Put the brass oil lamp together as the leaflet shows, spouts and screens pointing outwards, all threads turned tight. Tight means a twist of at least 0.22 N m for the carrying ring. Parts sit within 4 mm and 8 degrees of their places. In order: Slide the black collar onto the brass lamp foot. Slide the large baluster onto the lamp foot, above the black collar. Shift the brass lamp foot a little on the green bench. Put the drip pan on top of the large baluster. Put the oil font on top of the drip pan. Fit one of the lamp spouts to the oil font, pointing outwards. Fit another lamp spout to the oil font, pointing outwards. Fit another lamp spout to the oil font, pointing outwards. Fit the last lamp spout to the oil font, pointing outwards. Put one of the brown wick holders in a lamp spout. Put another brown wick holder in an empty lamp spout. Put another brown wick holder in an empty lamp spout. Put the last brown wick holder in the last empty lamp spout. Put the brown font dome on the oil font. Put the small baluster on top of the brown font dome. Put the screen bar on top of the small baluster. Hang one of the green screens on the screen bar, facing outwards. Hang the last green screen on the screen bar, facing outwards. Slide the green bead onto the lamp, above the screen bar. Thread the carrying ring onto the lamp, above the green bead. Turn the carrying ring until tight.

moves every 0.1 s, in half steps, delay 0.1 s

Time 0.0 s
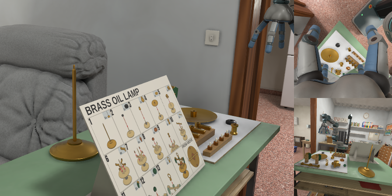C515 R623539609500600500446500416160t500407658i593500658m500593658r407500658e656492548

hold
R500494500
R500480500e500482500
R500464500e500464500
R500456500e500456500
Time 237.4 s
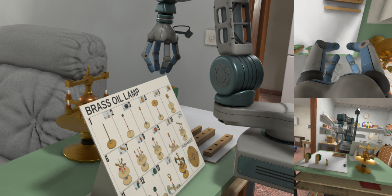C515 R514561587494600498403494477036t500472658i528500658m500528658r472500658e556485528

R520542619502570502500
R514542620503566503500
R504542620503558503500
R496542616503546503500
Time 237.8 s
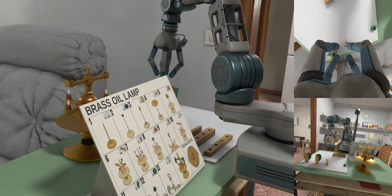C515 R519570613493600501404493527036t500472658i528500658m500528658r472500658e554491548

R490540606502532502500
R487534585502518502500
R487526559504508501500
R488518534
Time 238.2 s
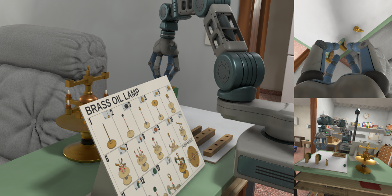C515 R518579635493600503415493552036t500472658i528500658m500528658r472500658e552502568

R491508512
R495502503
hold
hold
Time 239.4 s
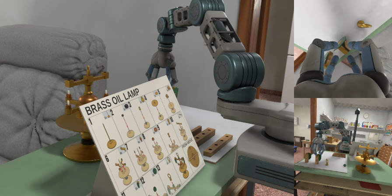C515 R516592639493600505416492553048t500467658i534500658m500533658r467500658e549509572

hold
R502500500
hold
R500500500t500505500i494500500m500494500r505500500
hold
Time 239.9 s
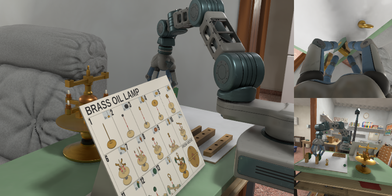C515 R516594639493600505416491553048t500467658i534500658m500534658r467500658e549509572

Rt500505500i494500500m500494500r505500500
Rt500505500i494500500m500494500r505500500
Rt500505500i494500500m500494500r505500500
Rt500503500i494500500m500499500r505500500
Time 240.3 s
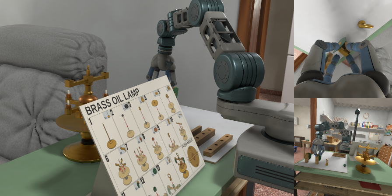C515 R516594639493600505416491553034t500473658i526500658m500527658r473500658e549509572

Rt500500499i494500500m500499499r505500500
Rt500500499i494500500r505500500
Ri494500500r505500500
Ri494500500r505500500
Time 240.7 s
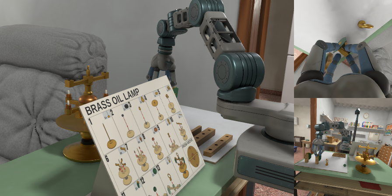C515 R516594639493600505416491553035t500473658i520500658m500527658r479500658e549509572

Ri494500499r505500500
Ri494500499r505500500
Ri499500499r506500500
Ri497500499m500497499r502500499
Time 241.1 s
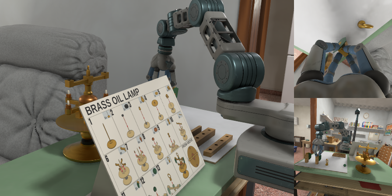C515 R516594639493600505416491553035t500473658i515500658m500527658r484500658e549509572

Rt500505498i491500496m500491497r507500496
Rt500508497i486500493m500487495r511500494
Rr511500494
R500498502497500495500
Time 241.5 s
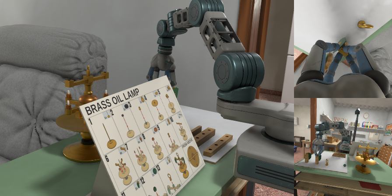C515 R516594639493600505416491553032t500474657i514500658m500526658r485500658e549509572

R500496502494500492500
R500490502494500490500
R498482500496500491500
R500476500497500495500
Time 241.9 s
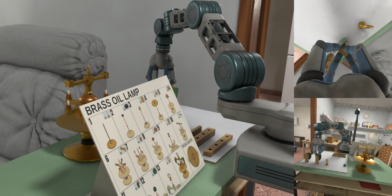C515 R516592639499600501415498553032t500474657i514500658m500526658r486500657e547511574

R500470498
R508458494
R508448483
R498436463
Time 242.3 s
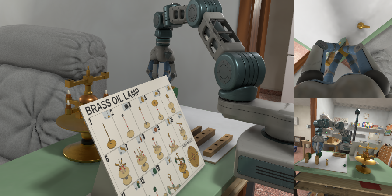C515 R517585638500600500415500553032t500474657i514500658m500526658r486500657e547510574

R485428441t500507497i486500493m501486494r511500494
R469430421t500508497i485500492m501485493r513500493
R459438411t500509496i483500491m501483492r514500492
R452446405m501484493
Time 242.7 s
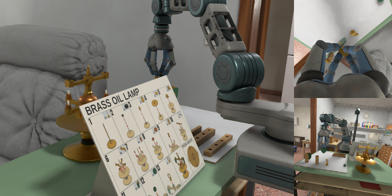C515 R513570625499600501415499553032t500475657i514500658m500525658r486500657e547501563

R446450404498496500500m501484493
R442456403498480498500m501484493
R442460405498460498500
R445464408498438500500e485488441
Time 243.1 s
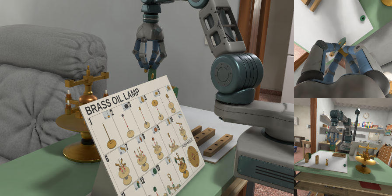C515 R501560604500600501410500544031t500475657i513500658m500525658r486500657e545493547

R448466412498424500500e488490446
R448468412500420500500
R446470414500420500500
R446472414498418498500
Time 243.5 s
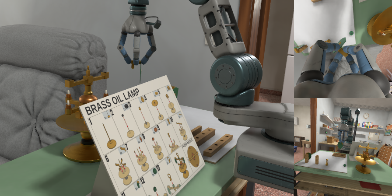C515 R490553585500600501401500490031t500475657i513500658m500525658r486500657e542490535

R447474418500422498500
R461482438500440500500
R475486457500460500500
R479490466500468500500
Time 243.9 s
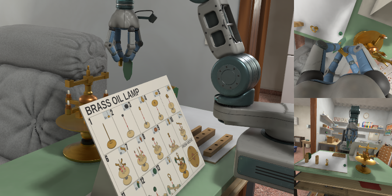C515 R481548569500600501418500443031t500475657i513500658m500525658r486500657e540489528

R478490468500470500500e495500505
R477490466500470500500e499500520
R480492469498474500500e504500517
R483492467498480500500e503498505
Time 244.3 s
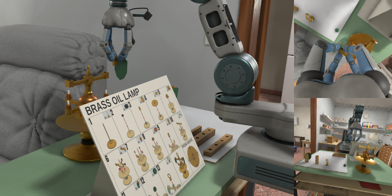C515 R476547562500600501433501426031t500475657i513500658m500525658r486500657e539489529

R479490465500484500500e498500502
R475490468500484500500e486508507
R479494475500486500500e481510510
R481500475502492500500m501484493e481508504
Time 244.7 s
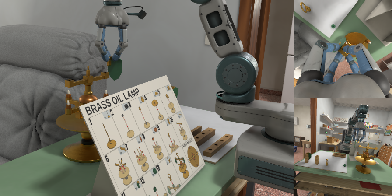C515 R472546554500600500443500418031t500475657i513500658m500525658r486500657e539489530

R486502478502496500500m501484493e482504500
Rm501484493e486502499
Rm501484493e491502502
Rm501484493
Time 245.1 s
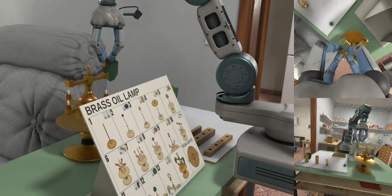C515 R469546551501600500446501416031t500475657i513500658m500525658r486500657e537491530

Rm501484493
Rm501484493
Rm502484493
Rm502484493
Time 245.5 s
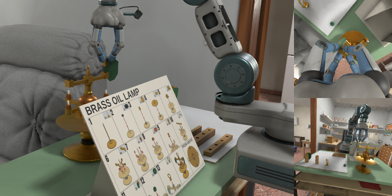C515 R469546551500600501446501416031t500475657i513500658m500525658r486500657e536491531

R500502500m502484493
R498504500m502484493
R498508500m502484493
R500512500i483500490m502484493e488512516
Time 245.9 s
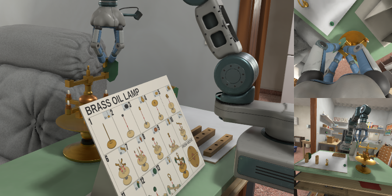C515 R469547551500600500446501416031t500475657i513500658m500525658r486500657e536491531

R502512500502498500500m502484493
R502512500m502484493
R502514498m502484493
R502514498m502484493
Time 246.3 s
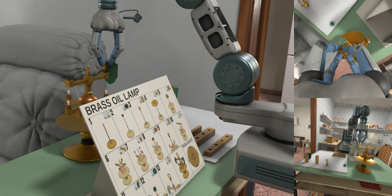C515 R469549551500600502446502416031t500475657i513500658m500525658r486500657e533494535

R502514500m502484493
R502514500m502484493
R502512500m502484493
R500512500498500498500t500508497m502484493
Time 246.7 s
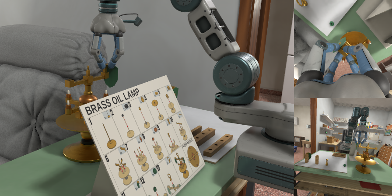C515 R469552551500600502446501416031t500475657i513500658m500525658r486500657e531496536

R500512500m502484493
R502512498m502484493
R502510500m502484493
R500506500m502484493
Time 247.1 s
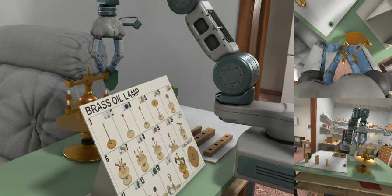C515 R469554551501600501446501416032t500475657i513500658m500525658r486500657e529498538

Rm502484493
Rm502484493
Rm502484493
R500500500502500500500t500506498i488500494m501489495r510500495
Rt500502500i496500499m500497499r503500499
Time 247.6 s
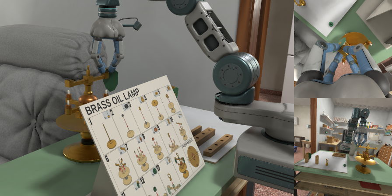C515 R469555551501600501446501416032t500475657i513500658m500525658r486500657e528498538

Rt500499500i501500500m500501500r499500500
R502500500t500497500i503500500m500503500r497500500
Rt500495499i506500499m500505499r494500499
Rt500489499i520500498m500509499r482500499
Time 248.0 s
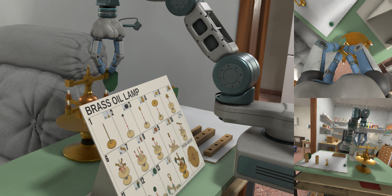C515 R469555551501600502446502416036t500472657i516500658m500527658r484500658e528499538

Rt500493500i517500499m500505500r485500500
Rt500499501i511500500m500501500
R500496500t500503500
R500484500t500503500m500499500
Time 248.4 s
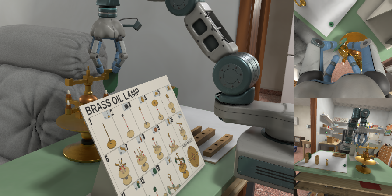C515 R469555551501600502446502416050t500464657i532500657m500534657r468500657e528499538

R500472500
R505458503
R508450508
R515446514
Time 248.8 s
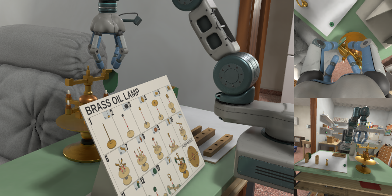C515 R470550551501600501446502416046t500467657i533500658m500533657r467500657e533494535

R537440529
R557434548
R571442567502500502500
R575458577
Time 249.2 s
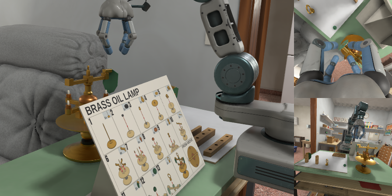C515 R477538557501600501446501416046t500467657i533500658m500533657r467500657e542488531

R576474581502500502500
R573486584
R572496588504500501500
R568504589504500501500
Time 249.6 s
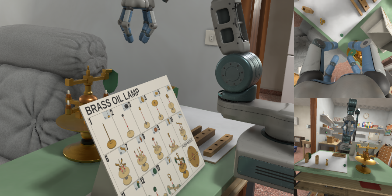C515 R493532575498600502447501415046t500467657i533500658m500533657r467500657e553486536

R564514590502500502500
R561520594502500502500
R556528595502500502500
R555532592502500502500
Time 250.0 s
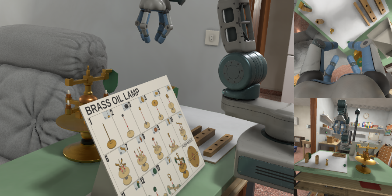C515 R507535595497600504447501415046t500467657i533500658m500533657r467500657e561485545

R551538594502500502500e533508561
R546542595503500503500e530512564
R542548594e520516558
R537552590503500505500e510518556
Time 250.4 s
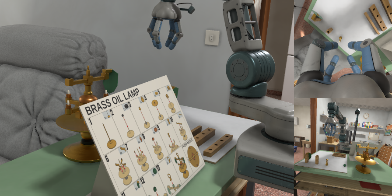C515 R518543615496600505447502415046t500467657i533500658m500533657r467500657e567487557

R533556590e506522557
R531560589
R527564588503500503500
R523566587
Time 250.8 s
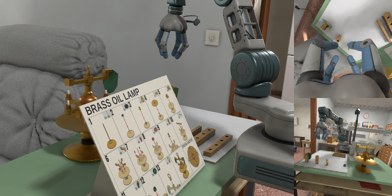C515 R525555635494600505447501415046t500467657i533500658m500533657r467500657e568493571

R520570584503500503500
R516572582
R513568571
R508560557
